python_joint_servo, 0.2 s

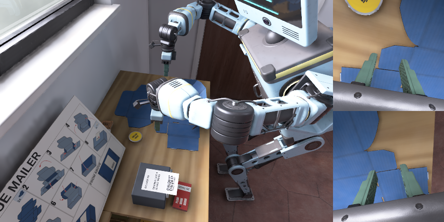R joints 140 41 -109 99 -76 76 60, 543 -196 98, 1 9 -100, -10 -99 -9, 41. L joints 135 28 -113 87 105 -69 48, 576 138 48, 0 -9 -100, -11 -99 9, 41. Torso joints 311. Base. Camera 568 748 719, -3 -72 -70, -100 0 4
right.servo_j([2.446, 0.710, -1.910, 1.729, -1.326, 1.318, 1.054])
right.gripper.move(0.041)
left.servo_j([2.364, 0.491, -1.971, 1.525, 1.837, -1.210, 0.839])
left.gripper.move(0.041)
torso.move(0.311)
base.move(0.000, 0.000, 0.000)

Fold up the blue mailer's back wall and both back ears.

right.servo_j([2.444, 0.707, -1.910, 1.723, -1.326, 1.316, 1.051])
left.servo_j([2.361, 0.489, -1.972, 1.518, 1.837, -1.210, 0.835])
base.move(-0.003, -0.001, -0.001)
